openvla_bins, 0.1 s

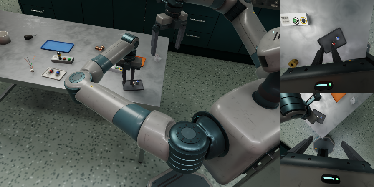R 119 -208 885, -8 69 72, 87 -31 39, 128. L -70 -67 1086, -8 69 72, 98 19 -7, 30. Camera 784, 8 -69 -72

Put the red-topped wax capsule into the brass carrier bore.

128 128 128 128 128 128 255 136 128 129 127 136 135 60
